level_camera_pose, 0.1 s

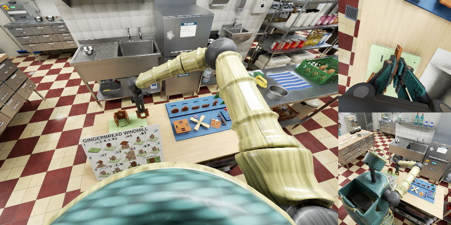R -206 676 593, 0 100 -1, 29 -1 -96, 6. Base. Head -5 50. Camera 1675, 0 77 64, 100 0 0
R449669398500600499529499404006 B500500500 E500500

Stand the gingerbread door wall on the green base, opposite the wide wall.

R438669390500600499530499405000
